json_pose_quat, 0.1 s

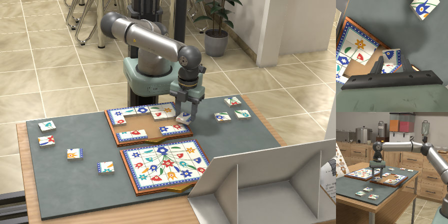R 601 -50 66, 0 0 -100, 73 69 0, 48. Base. Camera 2057 -615 1069, -80 27 -54, 30 95 5
{"arm": {"position": [0.601, -0.050, 0.066], "rotation": [0.000, -0.395, -0.919, -0.001], "gripper": 0.048}, "base": [0.000, 0.000, 0.000]}

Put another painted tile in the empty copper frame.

{"arm": {"position": [0.587, -0.064, 0.061], "rotation": [0.000, -0.181, -0.984, 0.000], "gripper": 0.038}}
